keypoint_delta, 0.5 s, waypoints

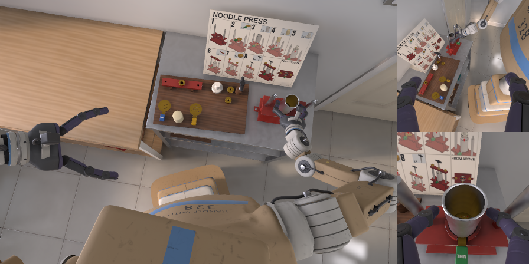R 361 992 306, 13 57 81, 99 0 -16, 73, tips 0 -45 146, 0 44 147. L -204 557 86, 75 64 17, 20 1 -98, 126, tips 0 75 146, 0 -74 147. Base. Camera 1921, 0 98 19, 100 0 0

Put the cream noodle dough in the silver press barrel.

R487476464503500498495500501t500502500i500498500 L500500500 B500500500
